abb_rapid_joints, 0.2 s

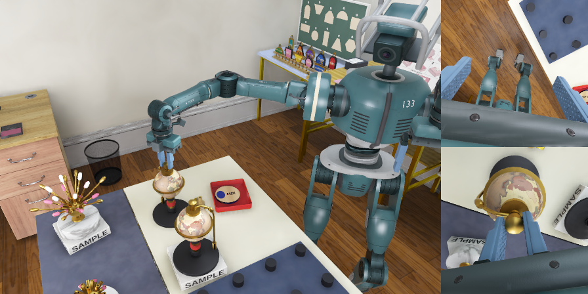R joints 20 94 -22 67 -86 90 167, 325 -682 1020, 0 0 -100, 21 98 0, 23. L joints 133 10 -111 66 -47 97 -129, 478 44 1256, 0 0 -100, 0 -100 0, 110. Torso joints 431. Base. Camera 1189 -229 1723, -80 -24 -55, -28 96 -1
T_ROB_R: MoveAbsJ [20.2,94.1,-21.8,66.6,-85.8,90.2,167.2], vmax, fine, tool0;
T_ROB_R: g_MoveTo 23.3;
T_ROB_L: MoveAbsJ [133.1,9.8,-111.4,66.0,-46.8,97.4,-129.2], vmax, fine, tool0;
T_ROB_L: g_MoveTo 110.0;
Set_torso [431.3];
Set_base [0.0,0.0,0.0];

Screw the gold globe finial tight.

T_ROB_R: MoveAbsJ [20.2,94.0,-21.7,66.4,-85.9,90.3,166.5], vmax, fine, tool0;
T_ROB_R: g_MoveTo 38.3;
